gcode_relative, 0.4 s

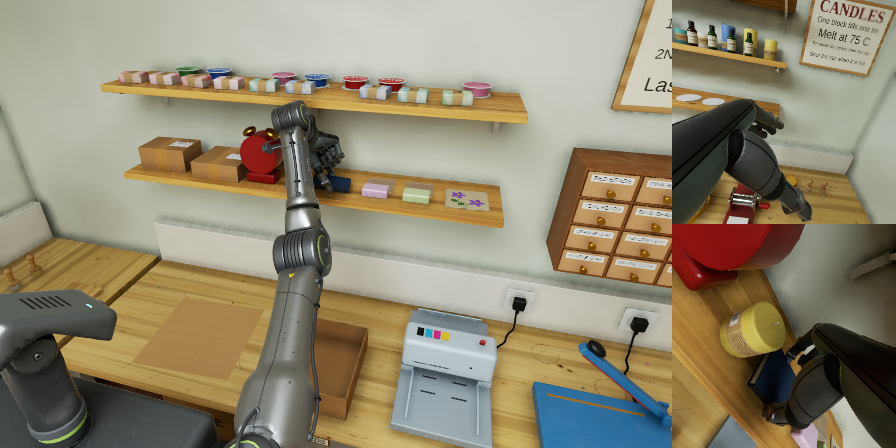R 848 -141 484, 8 -43 -90, 98 17 0, 46, tips 21 12 148, 20 98 149, 7 54 75, -12 51 67, -26 50 60. L 420 644 567, 63 42 -65, 34 -91 -25, 114, tips 18 13 147, 25 -124 148, 5 -124 149, -15 -125 145, -33 -123 122. Camera -191 -450 962, 84 24 -50, 27 -96 0

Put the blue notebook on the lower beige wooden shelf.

T1 G91 G1 X0.1 Y0.2 Z-2.9 A0.0 B0.0 C0.0 S30.3
